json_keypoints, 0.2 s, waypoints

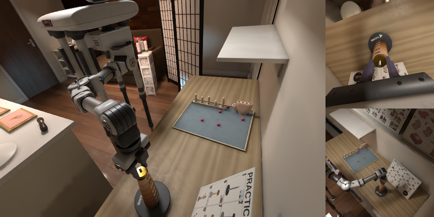R 734 -390 236, 1 -1 -100, -17 99 -1, 34. Base. Camera 1012 -512 680, -57 56 -60, 76 63 -14
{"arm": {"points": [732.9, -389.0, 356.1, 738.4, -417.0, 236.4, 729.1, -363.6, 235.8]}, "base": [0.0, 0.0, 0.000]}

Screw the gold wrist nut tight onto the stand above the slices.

{"arm": {"points": [732.8, -389.0, 357.1, 739.2, -421.9, 237.5, 728.0, -358.7, 236.7]}, "base": [-0.1, -0.1, 0.000]}
